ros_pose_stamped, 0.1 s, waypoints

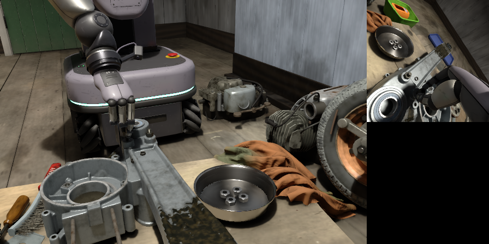R 535 -100 217, 0 0 -100, 99 12 0, 3, tips 13 28 104, 13 50 104, 6 37 55, -8 35 49. Camera 1096 -178 465, -87 30 -39, 34 94 -4
pose: {position: {x: 0.5352, y: -0.0998, z: 0.2170}, orientation: {x: 0.662, y: 0.750, z: 0.000, w: 0.000}}
gripper: {position: 0.0033}
thumb: {thumb_x: 0.0134, thumb_y: 0.0278, thumb_z: 0.1040}
index: {index_x: 0.0134, index_y: 0.0503, index_z: 0.1044}
middle: {middle_x: 0.0057, middle_y: 0.0371, middle_z: 0.0549}
ring: {ring_x: -0.0080, ring_y: 0.0345, ring_z: 0.0492}

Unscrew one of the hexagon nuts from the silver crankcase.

pose: {position: {x: 0.5368, y: -0.1003, z: 0.2181}, orientation: {x: 0.185, y: 0.983, z: 0.001, w: 0.001}}
gripper: {position: 0.0000}
thumb: {thumb_x: 0.0129, thumb_y: 0.0340, thumb_z: 0.1022}
index: {index_x: 0.0131, index_y: 0.0465, index_z: 0.1030}
middle: {middle_x: 0.0057, middle_y: 0.0371, middle_z: 0.0544}
ring: {ring_x: -0.0090, ring_y: 0.0355, ring_z: 0.0482}
